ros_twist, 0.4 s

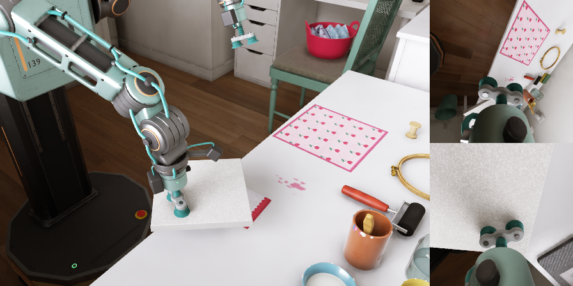R 646 -82 83, 4 6 -100, 89 -46 1, 0. L 514 328 268, 40 2 -92, 91 15 40, 40. Camera 1056 -464 647, -51 62 -59, 78 63 0

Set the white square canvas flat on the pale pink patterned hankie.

right_twist: {linear: {x: -0.011, y: 0.040, z: -0.002}, angular: {x: 0.00, y: 0.00, z: 0.11}}
right_gripper: {position: 0.000}
left_twist: {linear: {x: 0.066, y: -0.136, z: -0.044}, angular: {x: 0.29, y: -0.13, z: -0.61}}
left_gripper: {position: 0.040}
